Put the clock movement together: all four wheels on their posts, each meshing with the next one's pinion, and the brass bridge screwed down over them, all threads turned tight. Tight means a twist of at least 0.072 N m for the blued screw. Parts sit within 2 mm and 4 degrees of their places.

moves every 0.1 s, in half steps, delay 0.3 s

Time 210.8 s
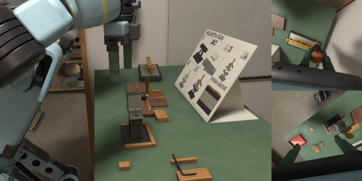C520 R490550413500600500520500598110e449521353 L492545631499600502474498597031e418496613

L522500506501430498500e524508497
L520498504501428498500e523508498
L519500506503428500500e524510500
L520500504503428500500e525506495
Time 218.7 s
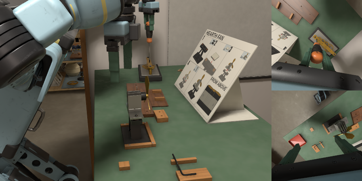C520 R490550413500600500520500598110e449521353 L513548591502600502449499586031e438501609

hold
L501500498
L502500494
L504500493
L504500493
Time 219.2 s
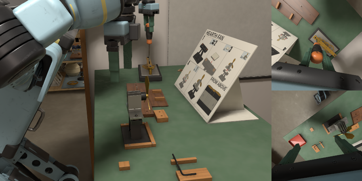C520 R490550413500600500520500598110e449521353 L513548591502600502448499586031e438501609

L504500493
L502502491
L501504496
L501506498
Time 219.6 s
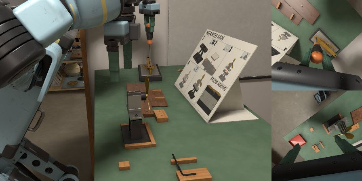C520 R490550413500600500520500598110e449521353 L514548590502600502448499586031e439501608

L500508500
L500508500
L500508500
L500500500
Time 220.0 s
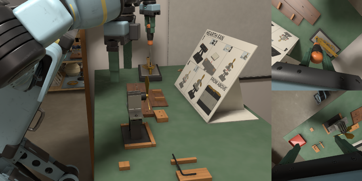C520 R490550413500600500520500598110e449521353 L514549589502600502448499586031e439501608

hold
hold
hold
hold
hold
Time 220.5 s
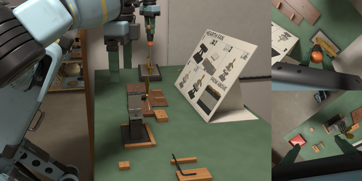C520 R490550413500600500520500598110e449521353 L514550589502600502448499586031e439501608

hold
L500502500500510500500
L500504500500526500500
L500506500500536500500
L503508503499538502500
L503508503499538502500
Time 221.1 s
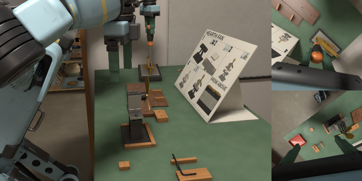C520 R490550413500600500520500598110e449521353 L514550589502600502456499590031e439502609

L500508500500538500500
L500508500500538500500
L500508500500538500500
L503508503499538502500
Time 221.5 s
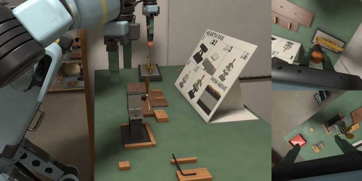C520 R490550413500600500520500598110e449521353 L514550589502600502484499599031e440503610

L503508503499538502500
L500506500500538500500
L497506503498538499500
L497506503498538499500
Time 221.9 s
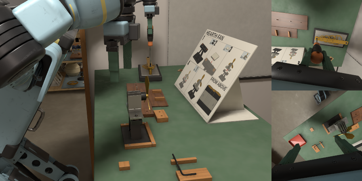C520 R490550413500600500520500598110e449521353 L514550589502600501512499599031e440505611

L499506502500538500500
L501508498502532501500
L501508498502522501500
L503508503499516502500
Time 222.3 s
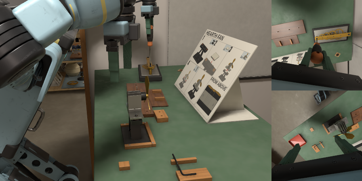C520 R489550413500600500520500598110e449521353 L514550589503600500540499592031e440506612

L503508503499514502500
L500508500500514500500
L502508501500514500500
L500506500500514500500
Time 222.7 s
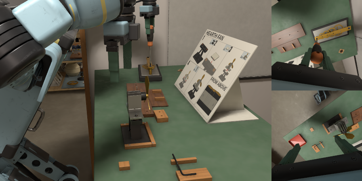C520 R489550413500600500520500598110e449521353 L514550589502600500552499585031e440507612

L502500501500500500500
hold
hold
hold
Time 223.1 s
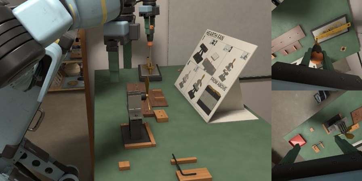C520 R490550413500600500520500598110e449521353 L514550589502600500557499582031e440507612

hold
L502498501500500500504
L500484500
L490470499500502497500
L463466502493510496500
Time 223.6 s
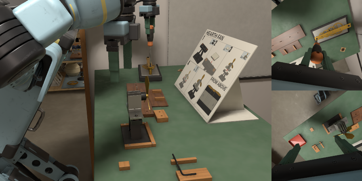C520 R490550413500600500520500598110e449521353 L514550589502600499556500583031e441507612

L431472509484520494500
L410484517477530490500
L399498521472538486500
L397508521471540485500
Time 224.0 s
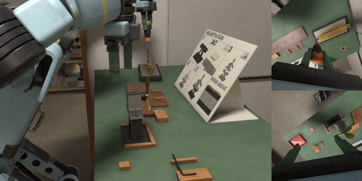C520 R490550413500600500520500598110e449521353 L506544590505600493563502578031e432508617

L395512523470540482500
L398518520472540481500
L399530521473538479500
L412550516477530480500
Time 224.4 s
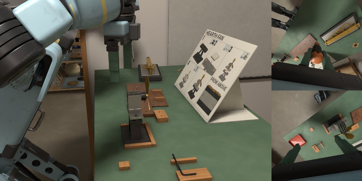C520 R490550413500600500520500598110e449521353 L484545594513595470583506555031e410526631

L431570509483522486500
L455580503491512492500
L474580499e462564488
L490570499
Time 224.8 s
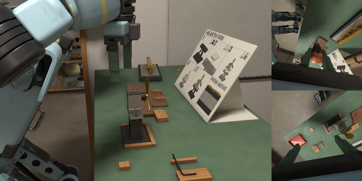C520 R489550413500600500520500598110e449521353 L465556597517586452594500534031e393553634

L497556500
L500540500
L499526502
L498518506504500501500
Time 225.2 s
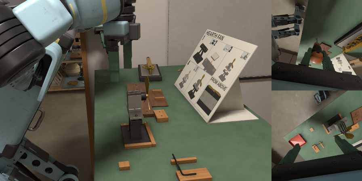C520 R490550413500600500520500598110e449521353 L462571597517585451595500533031e386564632

L496514510510500504500
L493516520514500505500
L492522527520500507500
L489528533525500508500
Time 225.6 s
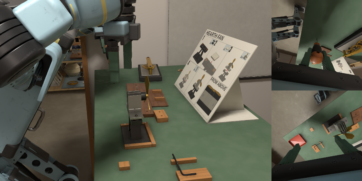C520 R490550413500600500520500598110e449521353 L461576598517587453595499533032e385566631

L490534539526500510500
L490538539526500510500
L488540535527500508500
L485542535524500505500
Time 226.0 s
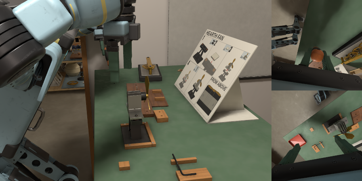C520 R490550413500600500520500598110e449521353 L459582605511594467595500533032e385566631

L487544533522500506500
L492546527520500507500
L496548526518500507500
L494546522514500505500
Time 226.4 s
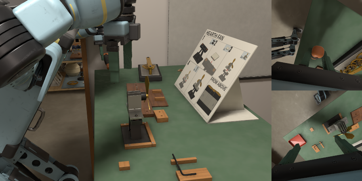C520 R490550413500600500520500598110e449521353 L456591613506599484595499533032e383568630

L494542516513500503500
L495540514510500504500
L497538513507500501500e489496498
L498532509504500501500e490496499
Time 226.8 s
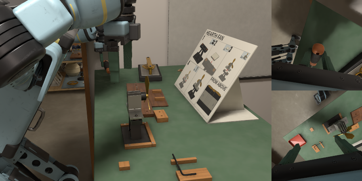C520 R490550413500600500520500598110e449521353 L455601617502600495595500533032e381569629

L496526505504500501500e494504498
L499520504
L499514502
hold
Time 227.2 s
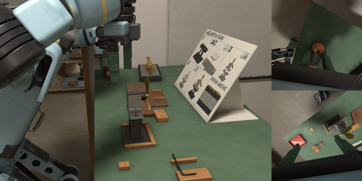C520 R490550413500600500520500598110e449521353 L454607619501600498595500532032e379569629

L500506500502500501500
hold
hold
L500508500
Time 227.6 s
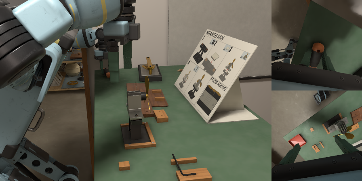C520 R490550413500600500520500598110e449521353 L454609620501600499595499533031e379569629

L500512500
L500500500
hold
hold
hold
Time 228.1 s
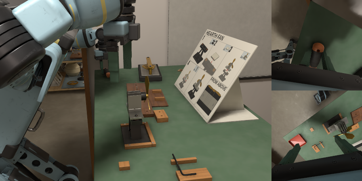C520 R489550413500600500520500598110e449521353 L454609620501600500595499533031e379569629

hold
hold
L500500500500500500519
hold
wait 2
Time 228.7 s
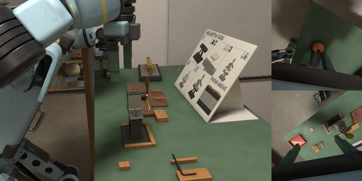C520 R490550413500600500520500598110e449521353 L454609620500600500595500533033e379569629

hold
hold
L500484500
L500464500
